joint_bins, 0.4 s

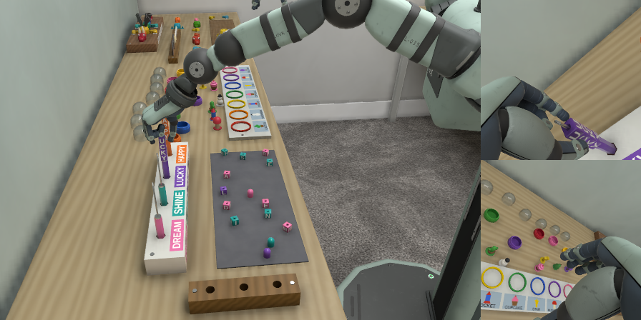R joints 156 30 36 97 58 -17 -18, 546 -266 331, 0 0 -100, 97 -26 0, 81, tips 13 -10 103, 18 89 104, 3 90 105, -11 90 102. L joints 120 -4 -4 62 5 -22 27, 711 206 146, 5 -13 -99, -92 -40 0, 16, tips 13 -19 105, 12 -59 106, 5 -36 61, -8 -34 55. Torso joints 700. Base. Camera 361 940 600, 19 -82 -54, -98 -22 -1

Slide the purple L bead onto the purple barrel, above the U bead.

128 128 128 128 128 128 128 255 128 128 128 128 128 128 128 128 128 128 128 128 139 128 128 129 128 118 127 50 128 128 128 128 128 128 128 128 128 128 128 128 128 128 128 128
